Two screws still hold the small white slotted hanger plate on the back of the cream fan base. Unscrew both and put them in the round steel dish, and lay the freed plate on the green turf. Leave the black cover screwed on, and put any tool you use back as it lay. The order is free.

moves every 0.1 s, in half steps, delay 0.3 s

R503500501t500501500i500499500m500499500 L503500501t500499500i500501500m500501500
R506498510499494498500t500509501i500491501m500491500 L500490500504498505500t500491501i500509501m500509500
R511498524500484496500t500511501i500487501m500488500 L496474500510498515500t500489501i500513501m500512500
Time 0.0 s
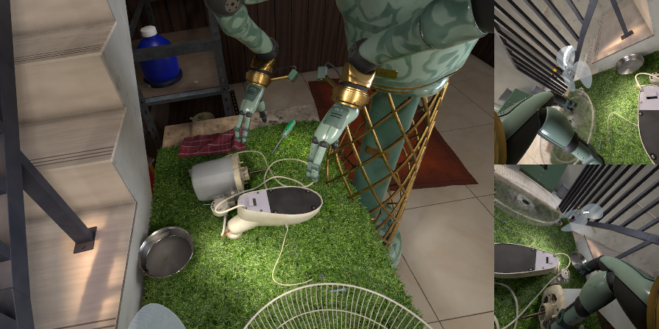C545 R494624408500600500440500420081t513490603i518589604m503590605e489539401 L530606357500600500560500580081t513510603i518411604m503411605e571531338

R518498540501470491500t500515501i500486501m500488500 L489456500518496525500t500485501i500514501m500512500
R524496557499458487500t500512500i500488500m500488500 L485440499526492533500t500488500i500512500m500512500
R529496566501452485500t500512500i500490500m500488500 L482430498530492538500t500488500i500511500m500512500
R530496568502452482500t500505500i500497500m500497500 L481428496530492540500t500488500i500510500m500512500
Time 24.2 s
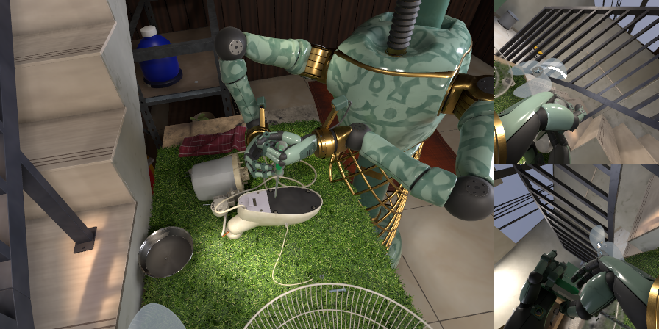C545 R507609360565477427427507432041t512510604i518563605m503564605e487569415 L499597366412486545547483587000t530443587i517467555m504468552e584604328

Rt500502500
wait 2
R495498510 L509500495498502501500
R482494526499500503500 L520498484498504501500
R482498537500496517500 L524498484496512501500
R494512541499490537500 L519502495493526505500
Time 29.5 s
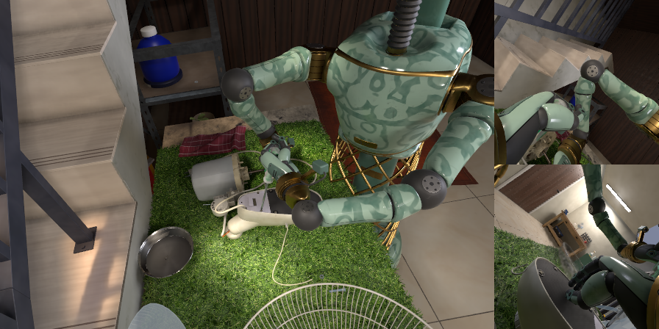C545 R518661379507586449541451423005t513533603i518550605m504550605e489586401 L512613380534510594593511465000t530443587i517468555m504468552e572610339

Rt499485503
R500506500t499484503
Rt499482503
R500508500t499481504
R498512501t499480504 L503500501
Rt499479504 L503502501
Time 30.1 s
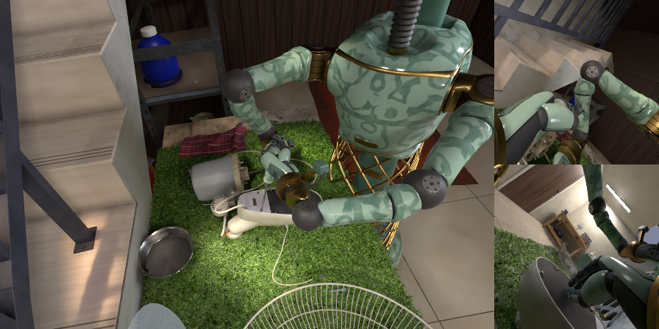C545 R518661378507586449541451423003t513534603i518550605m504550605e489587401 L512613380534510594593511465000t530443587i517468555m504468552e572610339

R500510500503500501500t499478504 L500504500
R499512498t499476504 L500504500
Rt499475504 L500504500
Rt499473504
Rt499472504 L502502499
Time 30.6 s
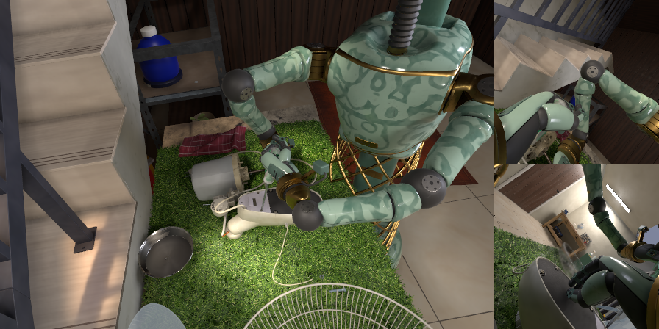C545 R518661378507586449541451423002t513535603i518550605m504550605e489587401 L512613380534510594593511465000t530443587i517468555m504468552e572611339

R498512501t499471503
Rt499470503
R498512501t499469503
Rt498469503
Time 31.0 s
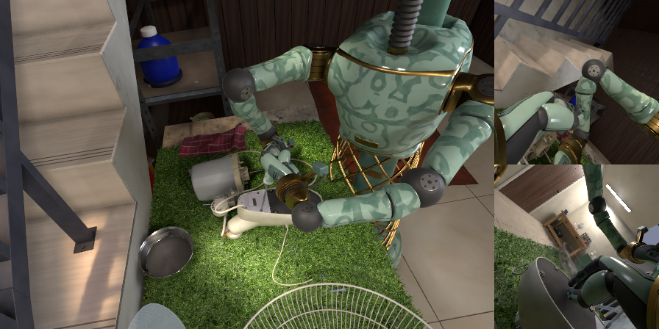C545 R518661378507586449541451423003t513534603i518550605m504550605e489586401 L512614380534510594593512465000t530443587i517468555m504468552e571611340

Rt498468503 L500502504
Rt498467503 Le497508503
Le497514508
Rt499467502 Le497516510
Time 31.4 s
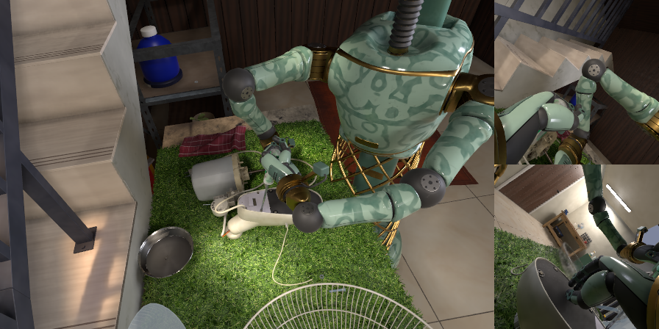C545 R518661378507586449542451423005t513533603i518550605m504550605e489586401 L512614380534510594593512465000t530443587i517468555m504468552e571611340

R496514501t499466501 Le495516510
R496512501 L498506501
L497510499502498499500
L488510502506478498500
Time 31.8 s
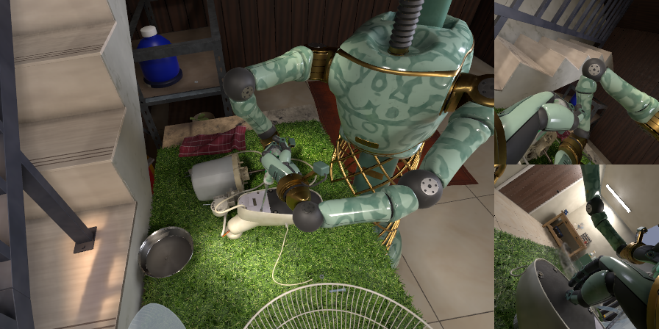C545 R519660378507586449541451423006t513531604i518550605m504550605e489586401 L512614380534510594593512465000t530443587i517468555m504468552e571614341

L478508509509454496500e562554476
L472508511514434497500e580566480
Rt500471501 L468508506518420497500e584564491
L470506499520424497500e566550500
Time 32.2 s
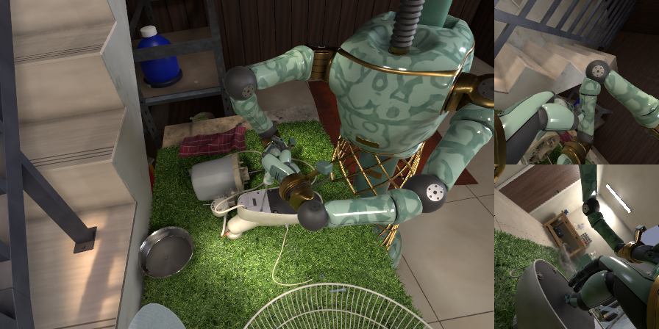C545 R519660378506586449542451423009t512528604i518550605m504550605e489586401 L510614381517508598597513482000t530443587i517468555m504468552e577619339

Rt500473501 L476506494519440499500e539522496
Rt500473502 L480504497518452502500
Rt500474502 L481502496518456502500
R494514502 L480504493517452500500
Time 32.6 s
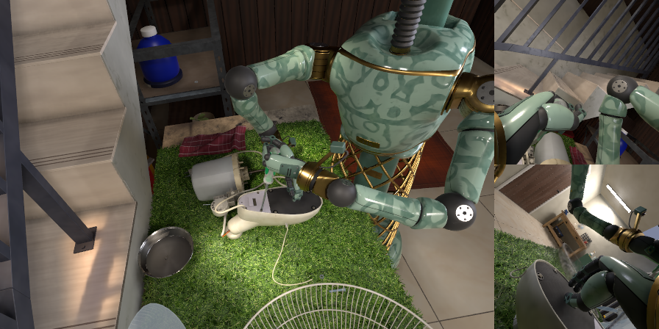C545 R519660378506586449542451423010t513528603i518550605m504550605e489586401 L503613382465499594593513535000t530443587i517468555m504468552e590627336

Rt500474502 L475504486519436499500
Rt500475502 L474506482519418499500
L474506476521406498500t498496498i501496499m500497503
Rt499476503 L480508469523400500500m500495504e431560606
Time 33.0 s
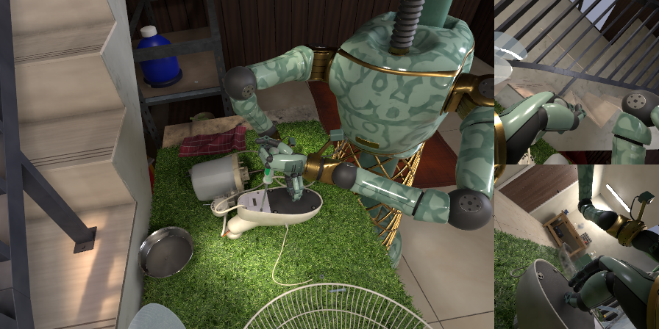C545 R519660378507586449541452423009t513528604i518550605m504550605e489586401 L497611379432489572572510569000t530443587i517468555m504468552e585615331

L487510471522408500500i501495500m500494504e440548611
Rt499476503 L491510478517426500500m500493502e452526600
L494510485511452500500i501497497m500495500e473516568
Rt500476502 L498510490507478502500i501499495m500497497
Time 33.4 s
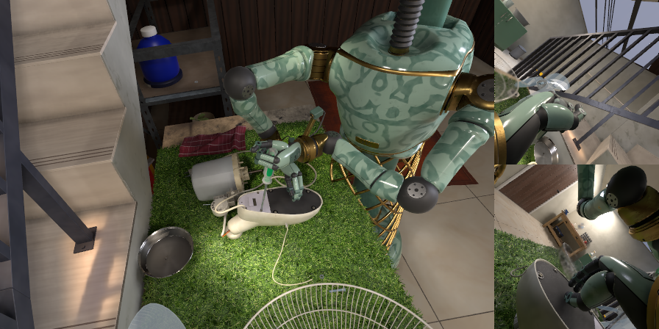C545 R519660379506586449542452423008t513529604i518550605m504550605e489586401 L493610371402483510510497599000t530442587i517466557m505466556e571624350

R495514498
hold
hold
L497508497
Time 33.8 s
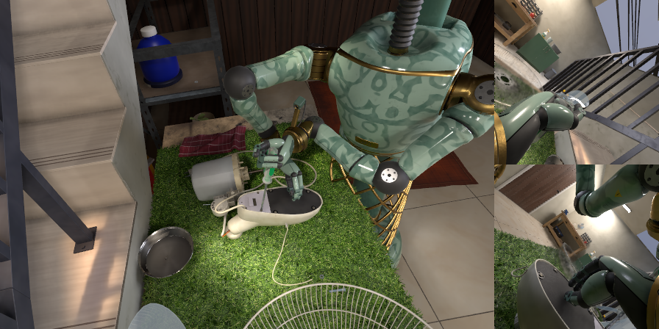C545 R519660379506586449542452423008t513530605i518550605m504550605e489586401 L493610369402484488489492599000t530442587i517466557m505465556e567626359

L497502497
Rt499476501 L498502505496516501500
L502502512493538503500
L507502519488564502500
L508504527483588500500
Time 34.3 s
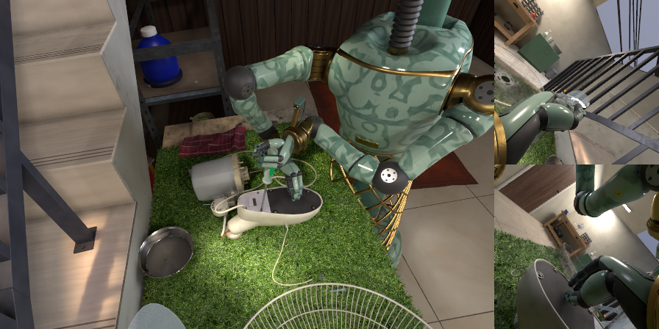C545 R518660379507586449541451423007t514530604i518550605m504550605e489585401 L492610369402483493494493600000t530442587i517466557m504466556e568626357

L520504529481598501500e576454396
Rt497477503 L526504529481596501500
L526504522483586500500
Rt497478503 L522506513487566499500
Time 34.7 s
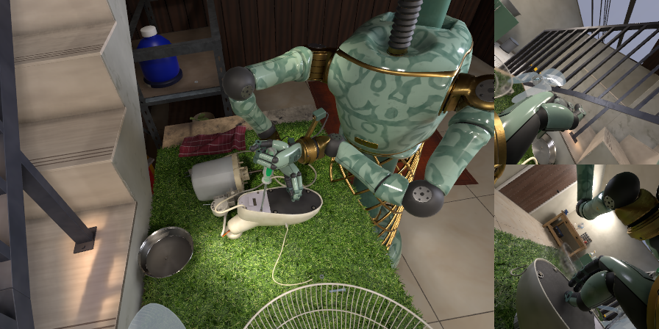C545 R518660378507586450541452423008t514529603i518550605m504550605e489586401 L495610376415485551551504586000t530442587i517466557m504466556e580620337

L517506511489550498500
R498512501t497478502 L511506506490542497500e519582544
L513510499490540497500e505576552
Rt496479502 L519512499489548498500e484530532
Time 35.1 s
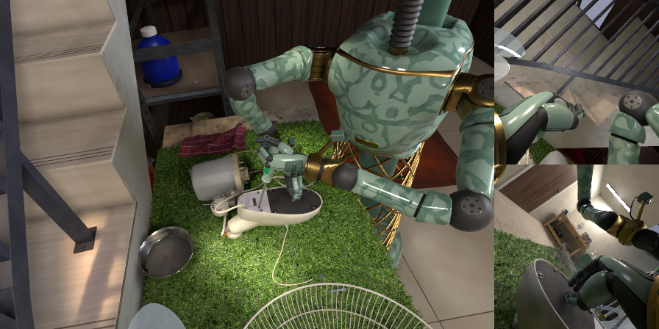C545 R519660378507586450541452423008t514529604i518550605m504550605e489585401 L501611381453492588587511548000t530442587i517466557m504466556e590620331

L522506502487566499500e455476505
L526506501485580499500e428446502
Rt497480503 L524504495487576501500
L519502495489562500500
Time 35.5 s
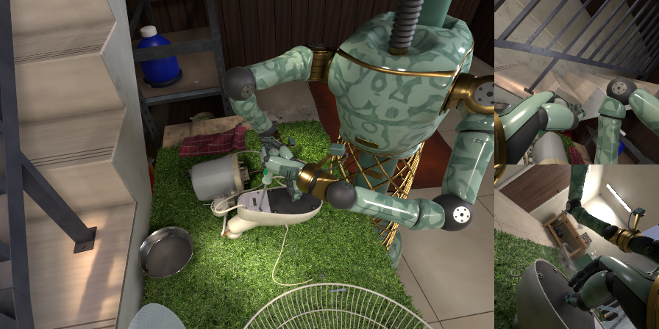C545 R519660378507586450542452423009t513529604i518550605m504550605e489586401 L506613381489502599599512511000t530442587i517466557m504465556e586627338

Rt497480503 L514500497494538500500
L508500499
hold
hold
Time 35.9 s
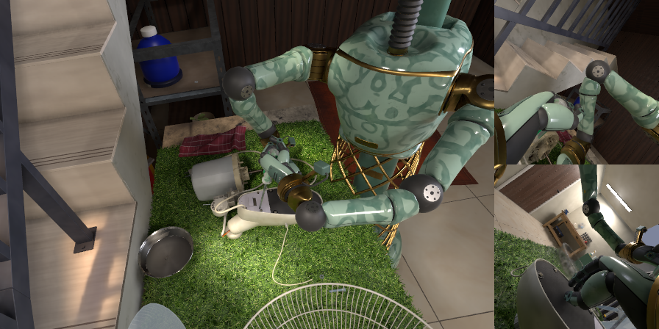C545 R519660379507586450541452423007t514530604i518550605m504550605e489585401 L511614380533509594593511466000t530442587i517466557m504465556e571615342

hold
hold
Rt496479502
L498502501
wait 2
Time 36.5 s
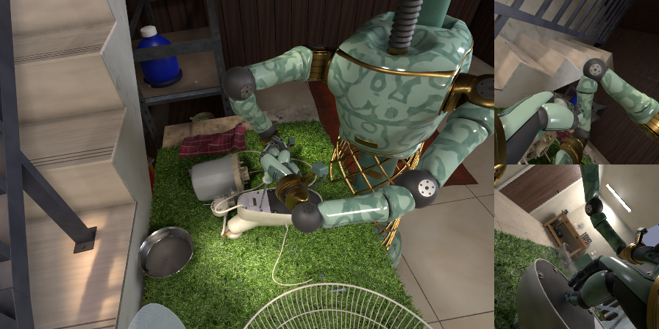C545 R519660379507586450541452423007t513530604i518550605m504550605e489585401 L512614380534509594593511465000t530442587i517466557m504465556e571614342

hold
L502500499
L502498499
L502494499
L501494504497500499500
L503498503495500498500
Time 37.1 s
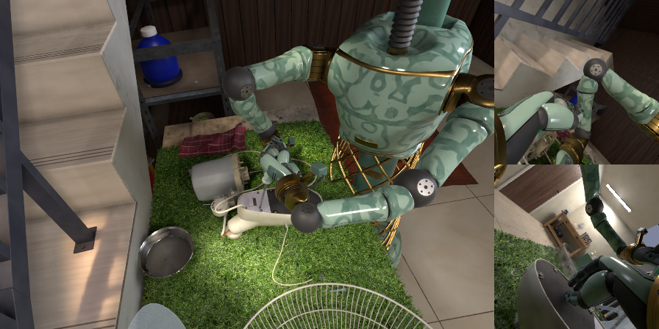C545 R519660379507586450541452423007t513530604i518550605m504550605e489585401 L512614380534509594593511465000t530442587i517466557m504465556e571614342

L503500503492500497500
Rt495479501
L500500500
hold
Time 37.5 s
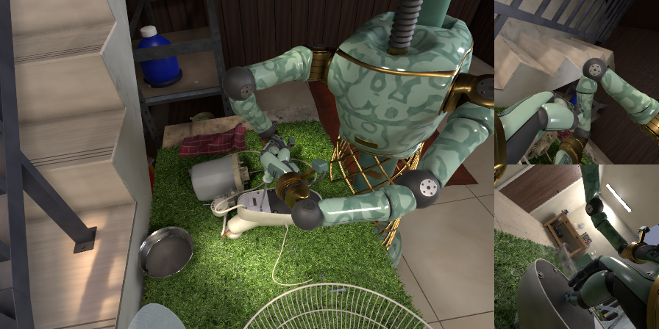C545 R519660379507586450541452423007t513530604i518550605m504550605e489585401 L512613380534512593593508465000t530442587i517466557m504465556e571613341

hold
R496512500
Rt495480503
hold
hold
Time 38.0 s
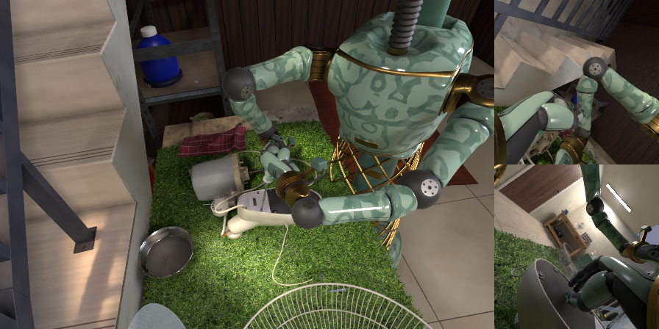C545 R519660379507586450541452423008t513529603i518550605m504550605e489586401 L512613380534512593593508465000t530442587i517466557m504465556e571613341

L501502502
L501504502
R497512499 L500506500
hold
L500504500
L500506500
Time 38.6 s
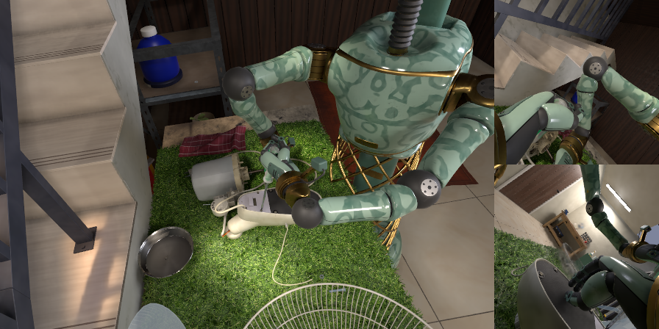C545 R519660379507586450541452423007t513530603i518550605m504550605e489586401 L512614380534512593593508465000t530442587i517466557m504465556e571613341

hold
Rt496480503
hold
hold
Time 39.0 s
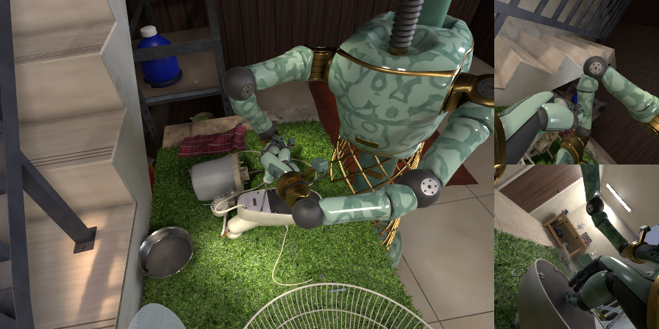C545 R519660379507586450541452423007t512530604i518550605m504550605e489586401 L512614380534513593593508465000t530442587i517466557m504465556e571613341

L497500499
L499496498
Rt496479503
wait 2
Rt496478502 L500502500
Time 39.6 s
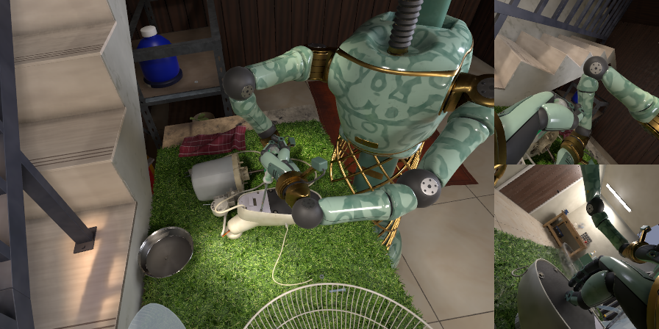C545 R519660379507586450541452423007t513531604i518550605m504550605e489586401 L512613380534513593593508465000t530442587i517466557m504465556e571613341

R497512497 L499504498
Rt496477501 L499506498
R497512499
Rt495478501 L501504502
R497510499
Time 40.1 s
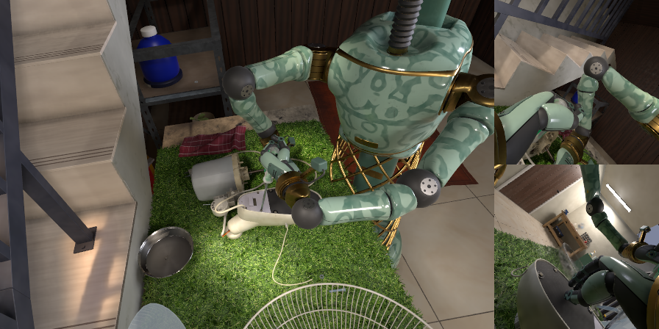C545 R519660379507586450541452423007t514530605i518550605m504550605e489585401 L512614380534512593593508465000t530442587i517466557m504465556e571613341

hold
Rt495479502
R496512501
Rt495480502
hold
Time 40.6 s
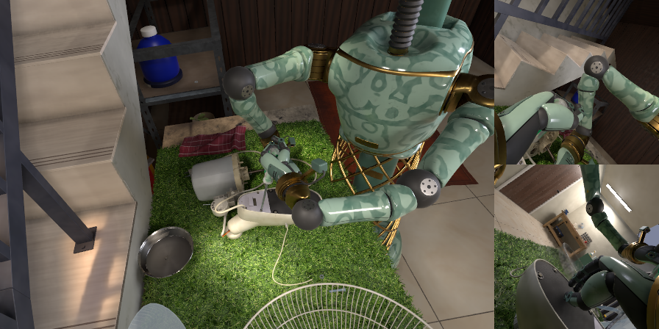C545 R519660378507586450541452423008t513529604i518550605m504550605e489585401 L512614380534513593593508465000t530442587i517466557m504465556e571613341

L498508501
R496512500t495480502 L496514501502496499500
L490514506504476499500
L479512506509452496500
R494514500 L472510504516432496500e581568482
Rt497481502 L466510500520418497500e580562491
L467508498521422498500e561530485
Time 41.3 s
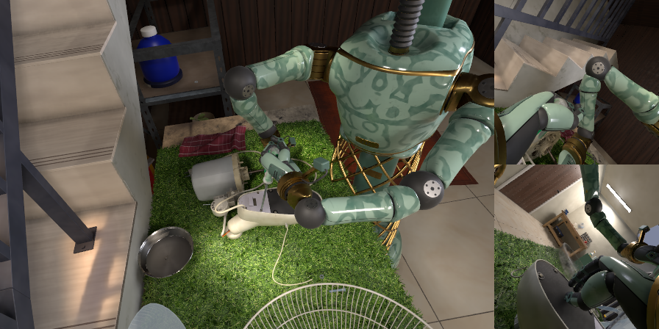C545 R519660379506586450542452423008t512529604i518550605m504550605e489586401 L510614381522512597597510477000t530442587i517466557m505466556e578618338

Rt498481502 L470508499518438497500
R491514499 L475504497519448499500
Rt499480503 L480506493518450502500e484440476
L480504486520438503500e476494509
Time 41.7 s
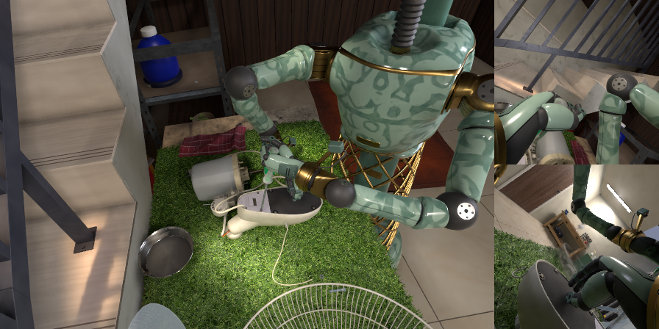C545 R519660379506586449542452423008t511529604i518550605m504550605e489586401 L503613382468503595594510532000t530442587i517466556m505466556e589621332

Rt498479503 L471506481522416500500e458538542
Rt498479503 L472508472523402500500e439560575
R495514498 L477510468523398500500e430562602
Rt499479503 L481512467523404500500
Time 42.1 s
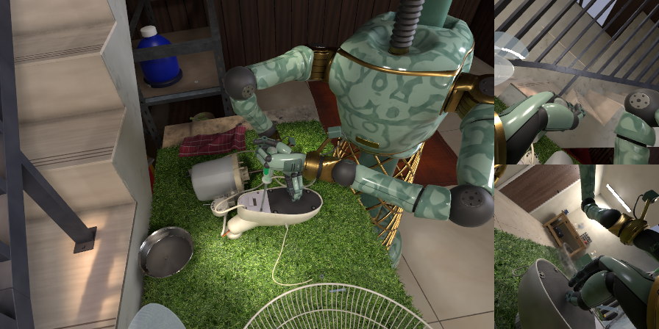C545 R519660379507586450542452423007t513531604i518550605m504550605e489586401 L497611379430492571570507571000t530442587i517466556m505466556e582615333

L489512472520422501500
L497510480514446503500
Rt499478502 L497504486510474503500
L499502496503502503500
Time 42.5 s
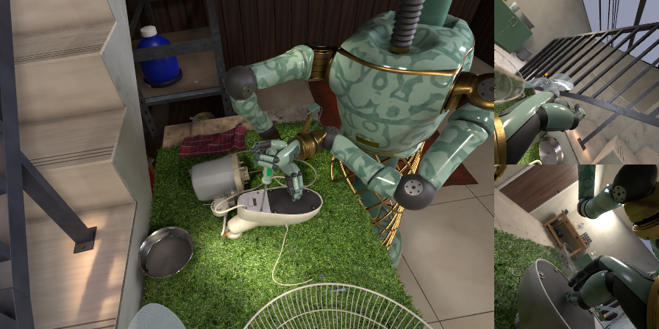C545 R519660379506586449542452423007t512531604i518550605m504550605e489586401 L492610371401487506507494600000t530442587i517466556m505466556e569624353

L501502508497532503500
Rt498477503 L506502517491560504500
R499512498 L511504528484584502500
Rt497476503 L517506532481596501500e575462399
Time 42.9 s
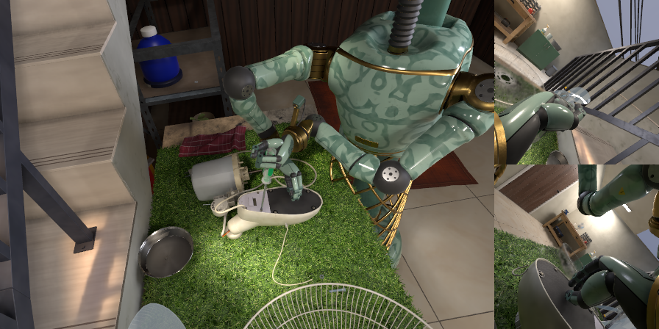C545 R518661379507586450541452423006t514531603i518550605m504550605e489586401 L492610369401487496497491600000t530442587i517466556m504465556e569623353

L523506527483596500500e575458416
L528506522485590499500e566468443
L525504514487580499500e550502474
L525506510487572499500
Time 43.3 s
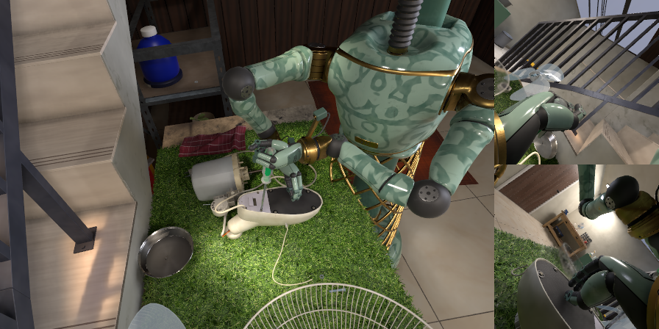C545 R518660379507586450541452423007t514530604i518550605m504550605e489586401 L495611377418490556556503583000t530442587i517466557m504465556e583616333

R497512499t497477503 L526514507484566498500
L526516501483574496500e476512520
L530514501484586498500e438462511
L524510495489582500500e422448521
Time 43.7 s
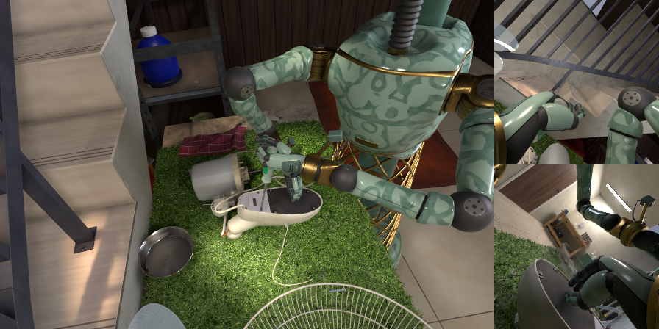C545 R519660379507586450541452423007t513530604i518550605m504550605e489585401 L502612381463499593592509537000t530442587i517466557m504465556e590622332

L520506490492568501500
L515504494494546500500
L506502500497522499500
R497512499t497477501 L501502502
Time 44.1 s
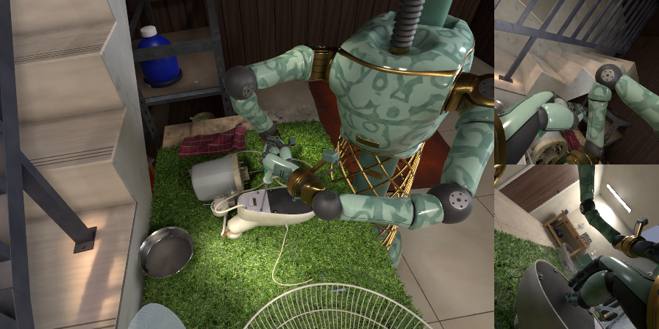C545 R519660379507586450541452423008t513530605i518550605m504550605e489585401 L510614381520511597597508479000t530442587i517466557m504465556e575612337

hold
hold
Rt496478502 L499506503
L497512503
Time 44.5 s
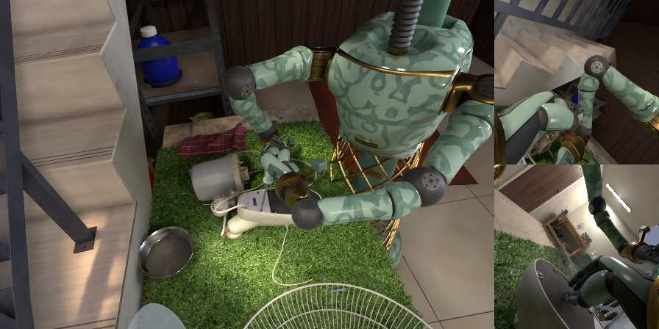C545 R519660379507586450541452423008t514529604i518550605m504550605e489585401 L512614380534513593593508464000t530442587i517466557m504465556e571610339

L490512506504484499500
Rt497479502 L482512509508460499500
R494514500t497480502 L475510507514440497500
L466510507518424495500e580562480
